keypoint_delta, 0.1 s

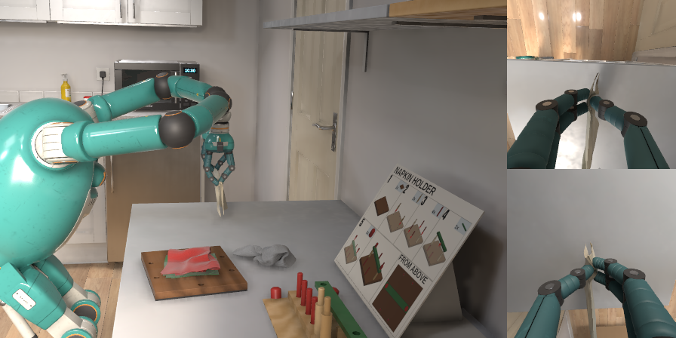R -94 419 1702, 1 100 0, -99 1 -15, 0, tips 0 -6 145, 12 8 147, -12 9 146. L -119 419 1896, 0 100 1, 99 0 15, 0, tips 0 6 144, 12 -9 146, -12 -10 147. Base. Camera 559, 1 22 98, 100 -3 0

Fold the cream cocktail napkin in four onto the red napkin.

R470500494498500500498500500t500515492i500487494m500488495 L471500494498500500498500500t500488494i500512495m500512495
